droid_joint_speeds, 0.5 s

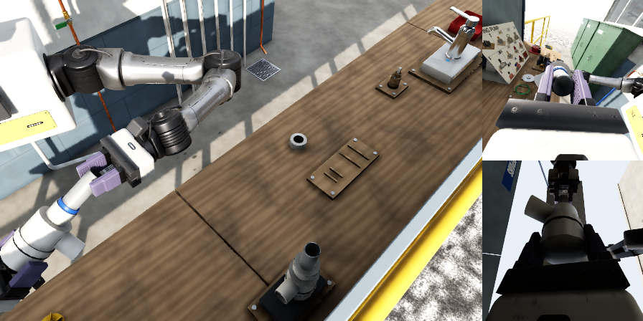R joints 58 19 -52 88 -15 47 -86, 534 40 285, -21 86 47, -97 -23 -1, 67. L joints 85 68 -69 116 -20 24 -52, 496 193 373, 33 -94 7, -94 -32 15, 31. Torso joints 296. Base. Camera 934 282 901, -55 26 -80, 43 90 0

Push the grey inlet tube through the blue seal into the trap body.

[0.00, 0.00, 0.00, 0.00, 0.00, 0.00, 0.00, 0.38, 0.00, 0.00, 0.00, 0.00, 0.00, 0.00, 0.00, 0.43, 0.000, 0.000, 0.000, 0.000]
